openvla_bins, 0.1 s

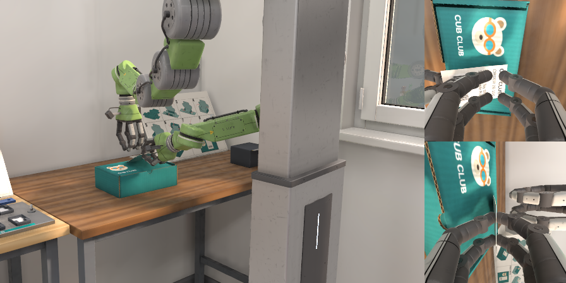R -218 43 1709, -62 24 75, -25 -96 10, 0, tips 18 -5 146, 18 6 146, -18 6 146, -18 -5 145. L -285 17 1746, 4 98 19, -69 -11 72, 8, tips 18 12 146, 18 -12 146, -18 -11 146, -18 12 147. Base. Camera 1324, 2 -98 -21

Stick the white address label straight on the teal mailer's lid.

128 128 128 128 128 128 0 128 128 128 128 128 128 128 128 128 128 128 128 130 137 131 126 129 128 17 128 128 128 128 128 128 128 128 128 128 128 128 128 128 128
